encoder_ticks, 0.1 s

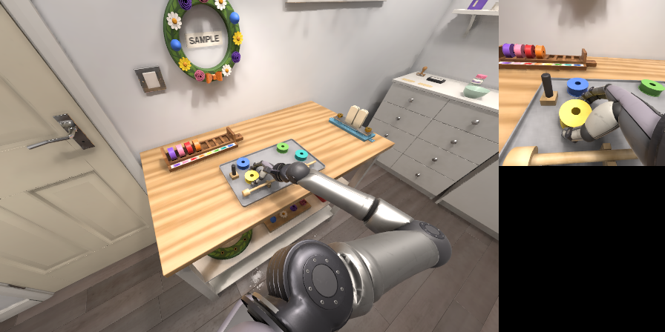R joints 106 132 67 127 -110 -33 63, 366 -406 20, 51 47 -72, 68 -73 1, 52, tips 13 7 105, 20 72 105, 5 72 105, -8 34 55. Torso joints 692. Base. Head -50 45. Camera 101 -65 517, 45 -54 -71, -77 -64 0
3254,3545,2807,3498,800,1674,2764,52,13,7,105,20,72,105,5,72,105,-8,34,55,692,0,0,2048,1474,2565

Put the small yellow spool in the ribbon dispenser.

3253,3547,2817,3502,805,1666,2764,35,14,23,103,19,64,105,6,64,103,-8,34,53,692,0,0,2048,1474,2564
